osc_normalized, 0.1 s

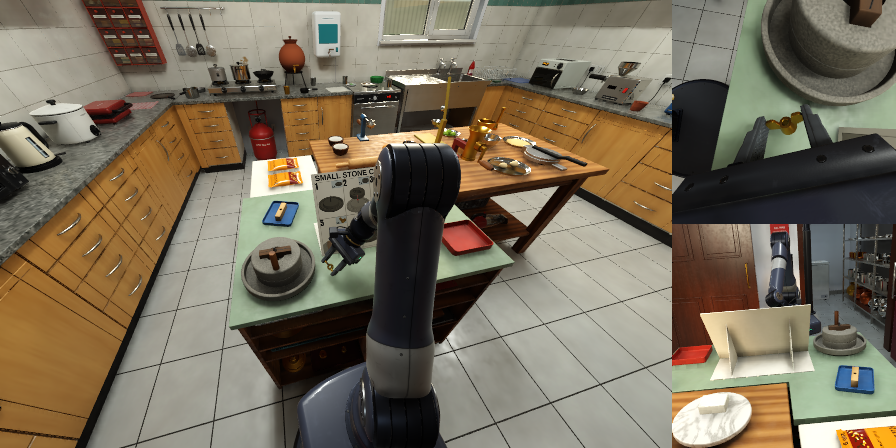R 452 -12 63, 4 57 -82, 94 26 23, 44. Base. Head -20 42. Camera 20 124 656, 70 -25 -67, -34 -94 0

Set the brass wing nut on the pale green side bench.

[-0.012, -0.027, -0.031, 0.067, 0.074, -0.056, 0.37, 0.000, 0.000, 0.000, 0.000, 0.000]
